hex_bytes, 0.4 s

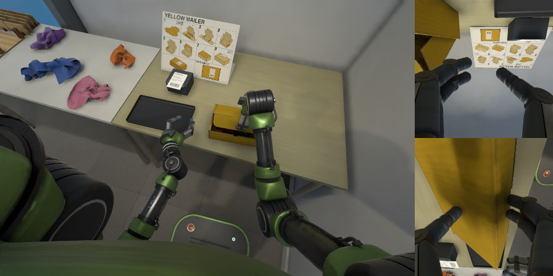R 148 666 467, -12 99 10, -22 7 -97, 63, tips 0 -41 145, 12 40 146, -12 39 147. L -97 677 464, 36 21 91, -92 -8 38, 35, tips 0 27 145, 12 -25 147, -12 -26 147. Base. Camera 806, 0 87 49, 100 0 0

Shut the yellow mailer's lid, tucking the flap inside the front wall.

80D8068488728077F183A80080D8068007F48078008008007FF807802800800800B85800800800800800800800800800800800800
